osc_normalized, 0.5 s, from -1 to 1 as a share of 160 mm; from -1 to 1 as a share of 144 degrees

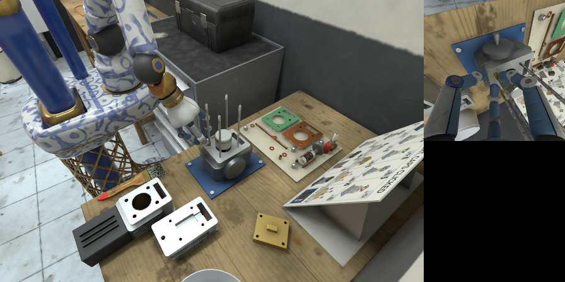R 151 -414 129, 32 -30 -90, 67 -60 44, 23, tips 0 -24 148, 15 8 146, -15 8 146. Base. Camera -74 -826 622, 36 58 -73, 82 -56 -4

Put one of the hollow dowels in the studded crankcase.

[-0.162, 0.141, 0.322, 0.002, 0.001, 0.000, 0.74, 0.000, 0.044, -0.012, 0.000, 0.000, 0.000, 0.000, 0.000, 0.000, 0.000, 0.000, 0.000]
